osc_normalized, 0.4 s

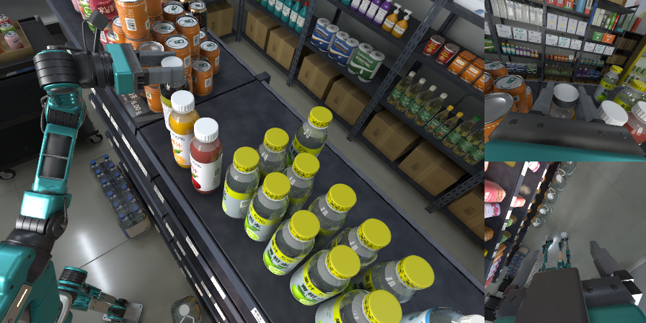R 483 -225 1235, 0 0 -100, 0 -100 0, 94. L 362 485 1596, 81 56 -17, 57 -82 0, 43. Camera 538 9 1980, 0 57 -82, 98 15 11

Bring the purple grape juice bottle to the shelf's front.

[0.000, 0.000, 0.000, 0.000, 0.000, 0.000, -1.00, -0.120, -0.084, -0.074, 0.000, 0.000, 0.000, 0.30]
